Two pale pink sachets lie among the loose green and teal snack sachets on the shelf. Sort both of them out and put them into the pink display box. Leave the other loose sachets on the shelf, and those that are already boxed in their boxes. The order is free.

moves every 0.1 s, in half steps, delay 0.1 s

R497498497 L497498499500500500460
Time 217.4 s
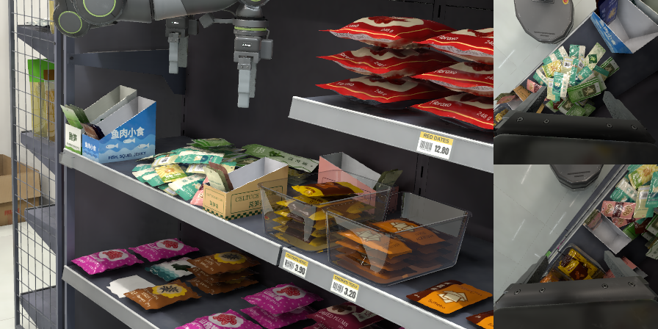C515 R502575653500600500510500599110e430526641 L460575753500600500510500599110e393546768

R499504481502502495500 L503500490498508496460
R502514452507504486500 L511504478495520493460
R497518428508506482500 L516506465492528490500
R489512414507506480500 L519504458491532489500
R479500418507502484500 L521504457492536490460
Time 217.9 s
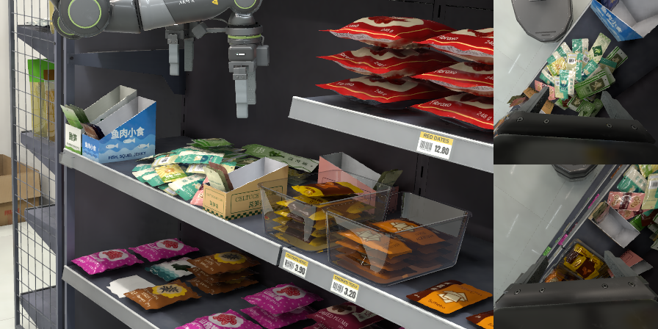C515 R502578642510599504514495599110e425531634 L463576747505600495526504596095e393547765

R472492427505500487500 L523504456492536490460
R471486439503500492500 L522502454494536490473
R471480449502498495500 L520500453494536490500
R478482468 L521498450492536490500
R488494487 L520496449493536492500
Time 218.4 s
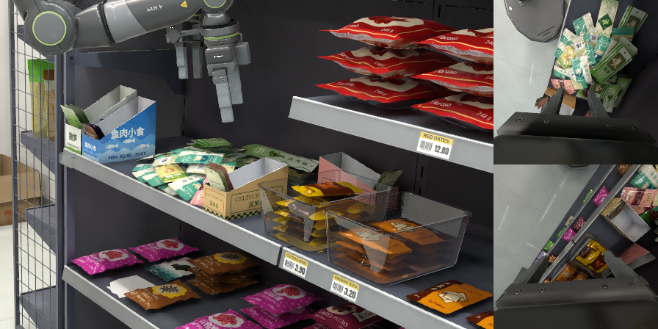C515 R495574625519598508513489599110e414539621 L470577735510598485558506581046e396548756

L520496449493536492500
L520496449494536491500
L520494449494536491500
L517492448495536493500
L516490448493536494500
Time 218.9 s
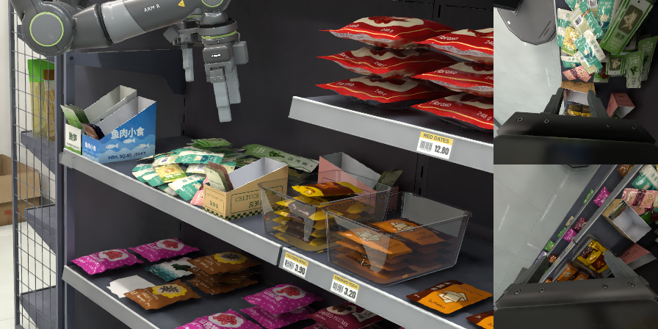C515 R495574624519598508513490599110e413540619 L476576720510596475583505555046e401548746

R497498499 L516490448493536494500
L515490451495536493500
L515488451495536493500
L512484450496536495500
L510482451496538495500
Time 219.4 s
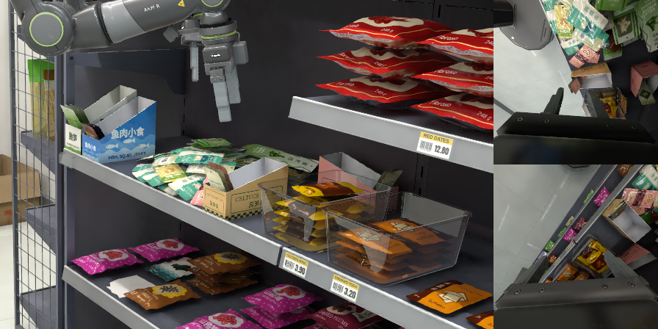C515 R495574624519598508513489599110e413540619 L481573706505594468597503523046e409547737

L507480454497536497500
L504478457497534497500
L502478462497530497500
L502480469497526499500
L501484480500518500500
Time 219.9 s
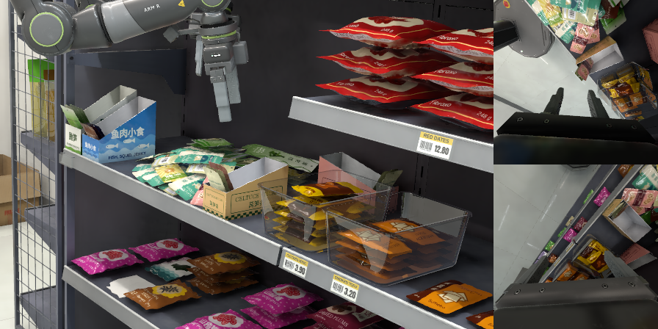C515 R495574624519598508513489599110e413540619 L483568694497593465600500491046e416543728

hold
hold
hold
hold
hold
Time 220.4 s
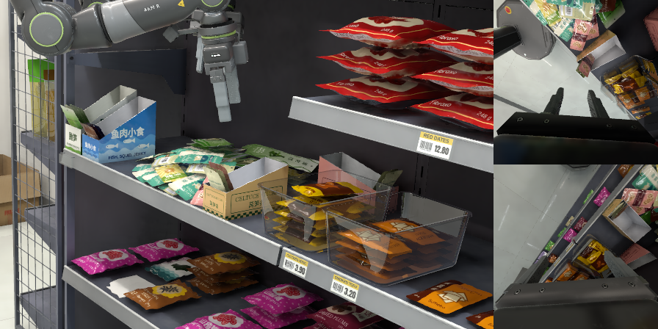C515 R494574624519598508513489599110e413540619 L483567693495593465599500485046e419542726

R496496502 L496498502
L494498502
hold
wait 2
R497502499 L498502501
R497510499e506508498 L498510501e505508502
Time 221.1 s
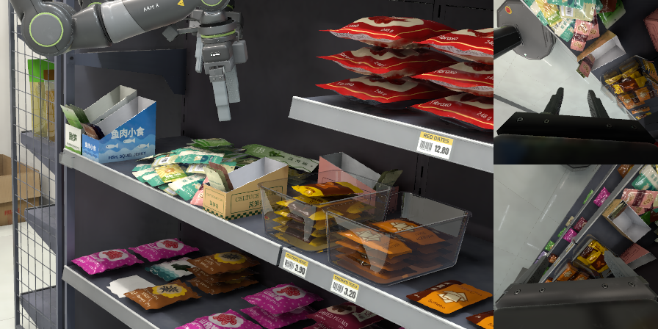C515 R494574624519598508513489599110e413540619 L483567693495593465599500485046e418542726

R498520501e506520498 L498520501e505520502
R498528501e506530498 L497528499e506530500
R498536501e506536498 L498536501e504536500
R498544501e504538498 L498544501e503540501
R498550501e502540499 L498550501e501540502
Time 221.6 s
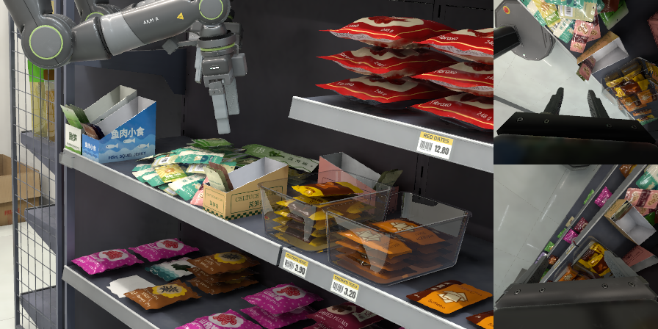C515 R494581624519598508513489599110e413546619 L483574693495593465599500485046e418548726

R496544502e504538498 L498544501e503540501
R496538502e504538498 L498538501e505538502
R498536501e506538498 L498538501e505538502
R498540501e506538498 L498540501e504540500
R498540501e506538498 L498540501e503540501
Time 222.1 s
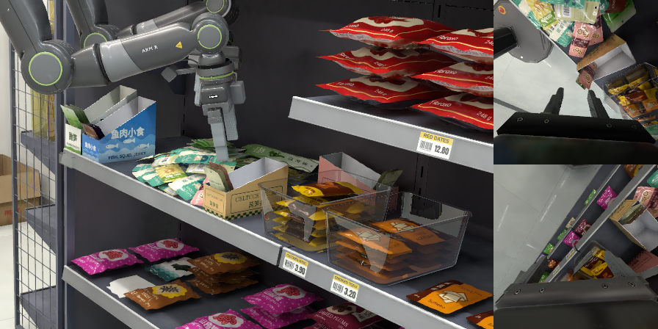C515 R494593624519598508513489599110e412558619 L483586693495593465599500485046e418560726

R498540501e504538498 L498540501e503540501
R498538501e506538498 L498538501e504538500
R498538501e504538498 L496538502e504538500
R498536501e506538498 L498536501e504538500
R498538501e506538498 L498538501e504538500
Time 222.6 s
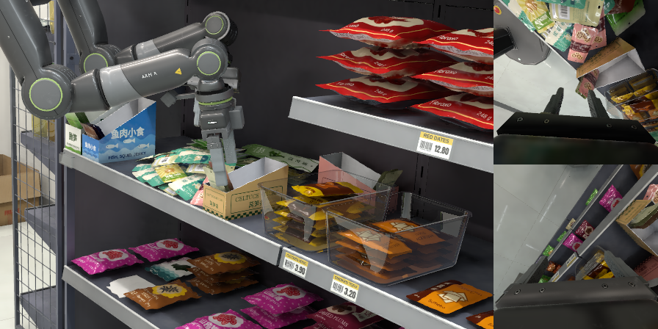C515 R494605624519598508513489599110e412569619 L483598693495593465599500485046e418571726

R498538501e504538498 L498540501e504538500
R498538501e504538498 L498540501e503538501
R498536501e504538498 L498536501e504538500
R498538501e504538498 L497536499e504538500
R498540501e504538498 L497540499e504538500
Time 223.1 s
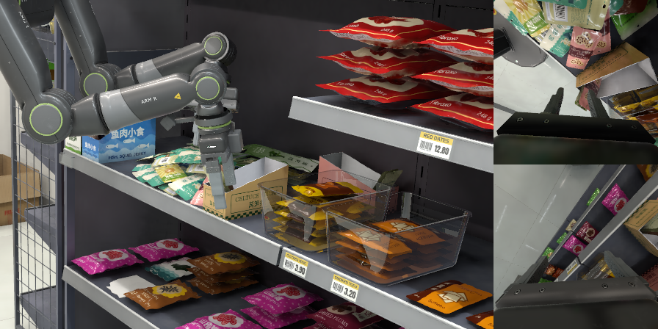C515 R494616624519598508513489599110e412580619 L483609693495593465599500485046e418582726

R498538501e504538498 L498540501e503538501
R498538501e504538498 L498538501e503538503
R498534501e506538498 L498534501e505538502
R498526501e507538497 L498526501e509538501
R498514501e507524497 L498514501e507524501
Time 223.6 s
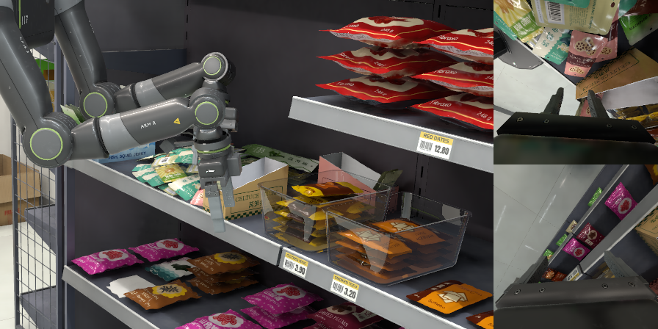C515 R494627624519598508513489599110e413591619 L483620693495593465599500485046e418594726

hold
hold
hold
hold
hold
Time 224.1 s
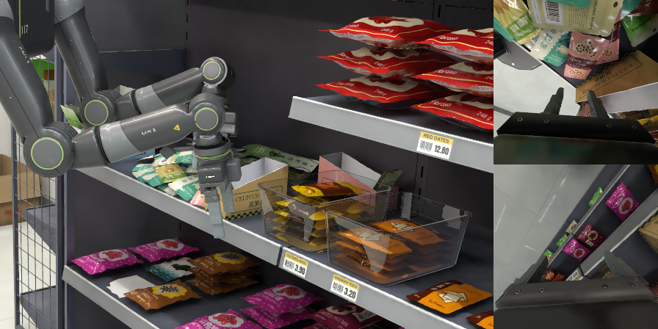C515 R494629624519598508513489599110e413595619 L483622693495593465599500485046e418597726

L498520501
L500538500500498500500
L500542500
L499538503
L499536503
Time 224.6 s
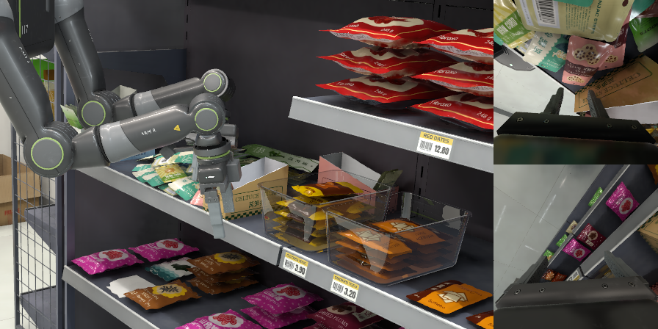C515 R494629624519598508513489599110e413595619 L483629693495593465599500486046e417598727

L498532501
L498528501
L498526501
L498522501
L498516501
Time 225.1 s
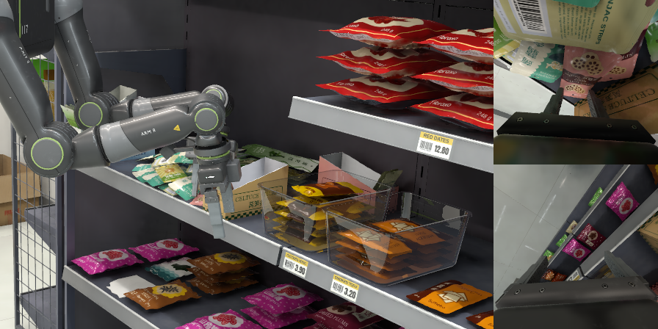C515 R494629624519598508513489599110e413595619 L483638693495593465599500486046e415598727

L498510501
hold
hold
hold
L496502502500498500490
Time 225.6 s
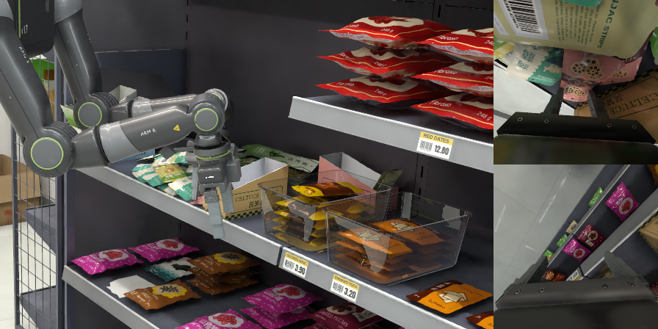C515 R494629624519598508513489599110e413595619 L483639693495593465599500486046e415599727

L496502502500498500490
L496502502500500500490
hold
hold
L500502500500500500490
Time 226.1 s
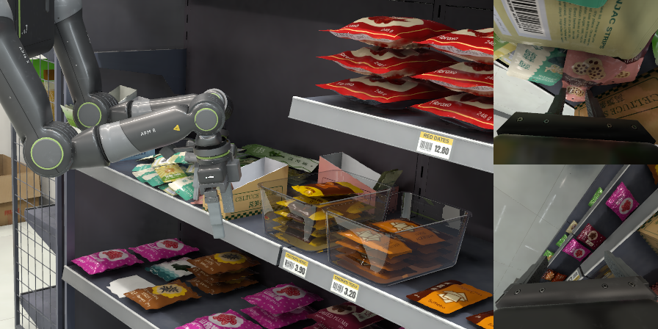C515 R494629624519598508513489599110e413595619 L483639693495593465599500487037e414599727

L500502500500500500490
L500502500499500498490
L500502500499500498490
L498502501500500500491
L498502501500500500491
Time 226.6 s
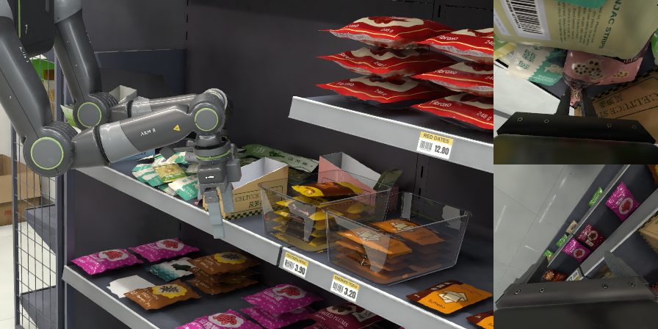C515 R494629624519598508513489599110e413595619 L483639693495593464599500487011e414599727

hold
L498502501500500500495
L498502501
hold
hold
hold
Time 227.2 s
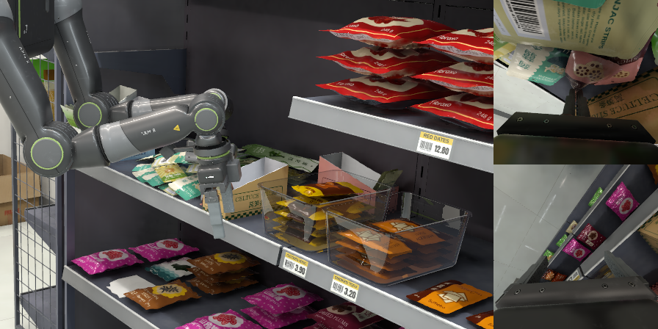C515 R494629624519598508513489599110e413595619 L483639693495593464599500486003e415599728

hold
L494496496
L489488494
L488478492499500498500
L491472493498498496500
L493468494498498494500
L497464497497498493500
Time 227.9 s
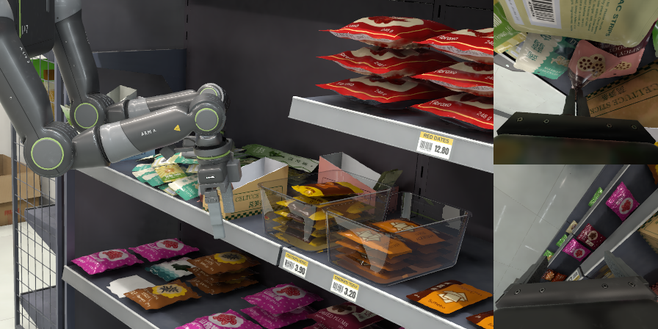C515 R494629624519598508513489599110e413595619 L481635691497593464599499487002e412599725

L499462498497496493500
L500458500494496491500
L500454500494496491500
L500452500496496491500
L502448499495496489500
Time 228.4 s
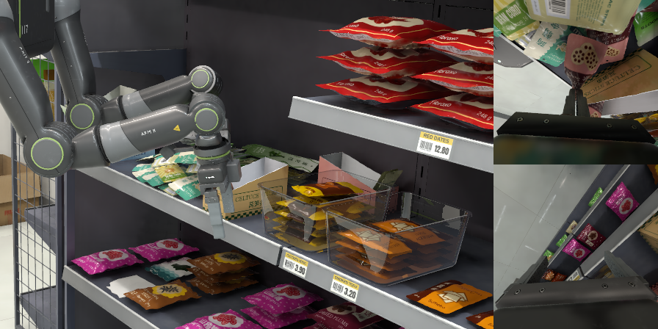C515 R494629624519598508513489599110e413595619 L481625691505592460599491491002e410600725

L502446499495496487500
L502444499493496488500
L502448499494496490500
L500468500
L500490500499500498500
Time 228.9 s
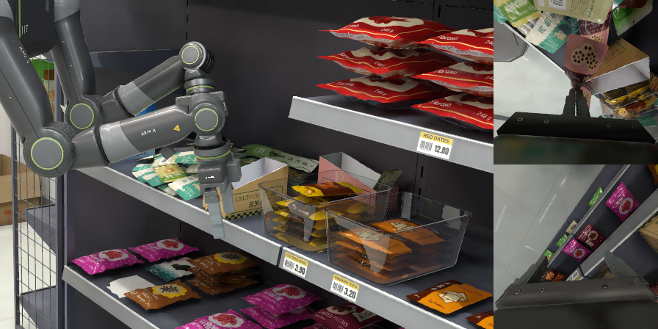C515 R494629624519598508513489599110e413595619 L482610691517588456598480496002e411599724

hold
L498500501
hold
hold
hold
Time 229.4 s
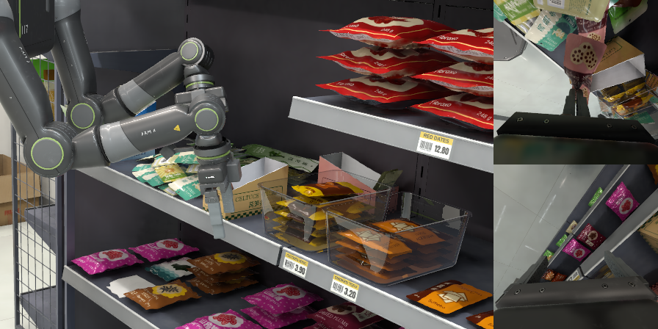C515 R494629624519598508513489599110e413595619 L482609690517588456598479496002e411599724

hold
L528490504499490498500
L557480507497478497500
L577476510496472495500
L591478511495470493500
